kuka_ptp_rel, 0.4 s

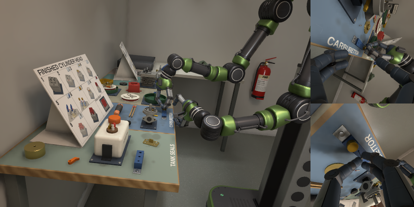R joints -16 21 83 -4 -77 -127, 603 -9 41, -12 43 -89, -85 42 32, 0, tips 0 -8 145, 12 7 147, -12 4 146. L joints 14 -3 84 109 -73 80, 550 113 64, 48 -77 -41, 29 -31 91, 53, tips 0 36 133, 12 -34 134, -12 -34 134. Torso joints 666. Base. Camera 607 1033 426, 4 -94 -34, -99 -7 9

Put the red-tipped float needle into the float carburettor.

R: PTP_REL {A1 -0.02, A2 0.00, A3 -0.36, A4 -0.02, A5 0.36, A6 0.05}
L: GRIP(52.9)
